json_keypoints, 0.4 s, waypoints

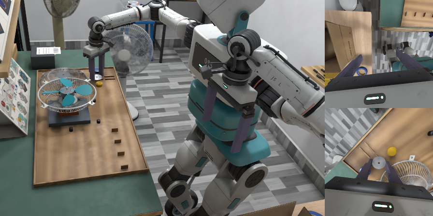R 368 -555 28, 0 0 -100, 87 49 0, 51. L 281 279 307, 0 0 -100, 0 -100 0, 128. Base. Camera 788 803 865, -42 -70 -58, -89 45 10
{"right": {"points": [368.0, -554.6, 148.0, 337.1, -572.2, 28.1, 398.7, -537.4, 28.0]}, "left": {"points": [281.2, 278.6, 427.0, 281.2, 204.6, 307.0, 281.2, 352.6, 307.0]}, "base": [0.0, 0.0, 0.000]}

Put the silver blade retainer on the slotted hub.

{"right": {"points": [369.0, -553.5, 179.0, 342.5, -568.5, 59.0, 395.3, -538.8, 59.0]}, "left": {"points": [281.2, 278.5, 427.0, 281.3, 204.5, 307.0, 281.2, 352.5, 307.0]}, "base": [-0.1, 0.0, 0.000]}
